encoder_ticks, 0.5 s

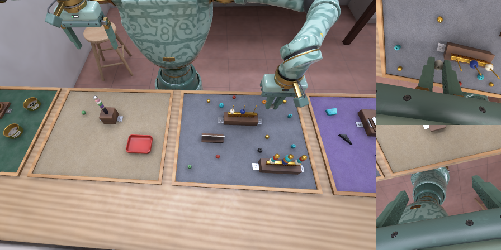R joints 128 46 -85 122 -104 125 -144, 373 -175 258, 0 0 -100, 0 -100 0, 110. L joints 109 67 -94 98 132 -115 69, 496 395 120, 0 1 -100, -1 -100 -1, 15. Torso joints 264. Base. Camera 881 168 657, -49 -7 -87, -6 100 -5
3507,2573,1083,3436,864,3471,404,110,3288,2808,984,3164,3546,737,2833,15,264,0,0,2048

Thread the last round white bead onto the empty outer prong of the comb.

3507,2573,1083,3436,864,3471,405,110,3321,2771,976,3217,3589,719,2934,0,264,0,0,2048
